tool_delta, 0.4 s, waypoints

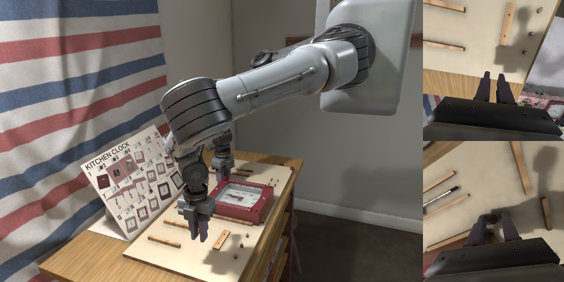R 12 669 1188, 0 100 0, 65 0 76, 35. L -70 582 739, 0 100 0, 90 0 -43, 18. Base. Camera 697, -2 37 93, 100 6 0

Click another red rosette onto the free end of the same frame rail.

R500500500500500500467 L500500500 B500500500
